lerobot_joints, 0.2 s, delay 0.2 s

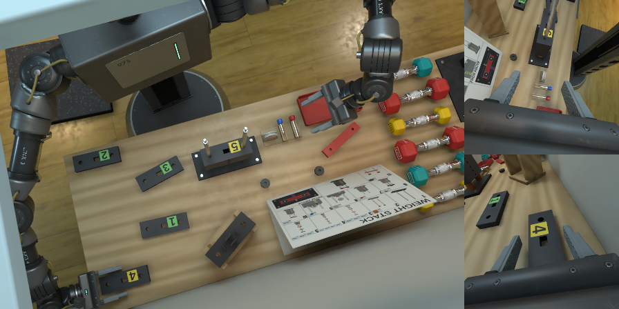R joints 71 44 -108 39 -15 76 -131, 631 -385 32, 16 90 -41, 98 -18 -1, 72. L joints 133 65 -124 106 -64 52 -136, 444 343 286, -10 -64 -76, -99 15 0, 72. Torso joints 694. Base. Camera 620 11 1311, -16 8 -98, 42 91 0
{"right_j1.pos": 71.4, "right_j2.pos": 44.4, "right_j3.pos": -107.8, "right_j4.pos": 39.2, "right_j5.pos": -14.6, "right_j6.pos": 75.8, "right_j7.pos": -131.4, "right_grip.pos": 65, "left_j1.pos": 133.3, "left_j2.pos": 64.6, "left_j3.pos": -123.8, "left_j4.pos": 105.6, "left_j5.pos": -63.6, "left_j6.pos": 51.8, "left_j7.pos": -136.2, "left_grip.pos": 65, "t1.pos": 694.5, "forward.pos": 0.0, "left.pos": 0.0, "turn_left.pos": 0.0}

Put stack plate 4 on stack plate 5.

{"right_j1.pos": 69.1, "right_j2.pos": 42.3, "right_j3.pos": -107.5, "right_j4.pos": 35.0, "right_j5.pos": -13.0, "right_j6.pos": 77.7, "right_j7.pos": -131.3, "right_grip.pos": 66, "left_j1.pos": 133.3, "left_j2.pos": 64.6, "left_j3.pos": -123.8, "left_j4.pos": 105.6, "left_j5.pos": -63.6, "left_j6.pos": 51.8, "left_j7.pos": -136.2, "left_grip.pos": 65, "t1.pos": 694.5, "forward.pos": -0.1, "left.pos": 0.0, "turn_left.pos": 0.0}
